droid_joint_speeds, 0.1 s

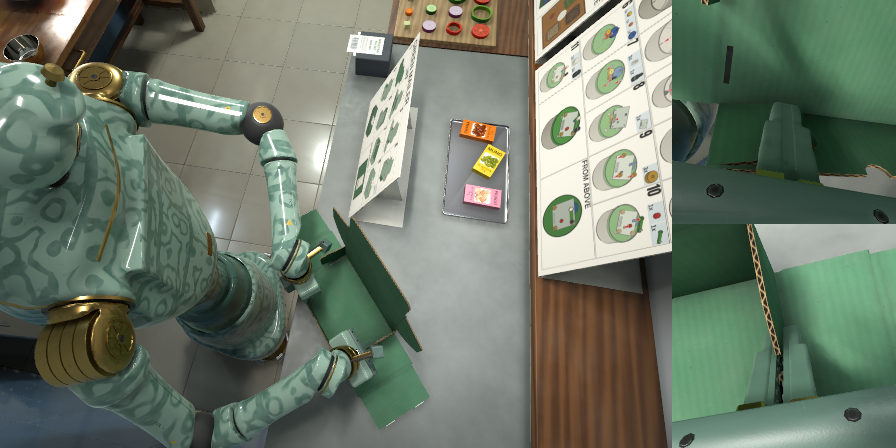R joints 11 35 -9 107 61 -83 23, 495 -305 29, 54 18 -82, 33 -94 1, 2. L joints 81 -8 -103 83 96 -81 138, 367 -144 52, 6 -17 -98, 33 -93 18, 0. Torso joints 375. Base. Camera 438 -349 975, 3 37 -93, 98 -19 -4

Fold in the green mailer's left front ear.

[0.01, -0.01, -0.01, 0.01, -0.01, -0.01, 0.01, 1.00, -0.04, 0.32, 0.05, 0.28, -0.26, 0.21, -0.08, 1.00, 0.000, 0.000, 0.000, 0.00]
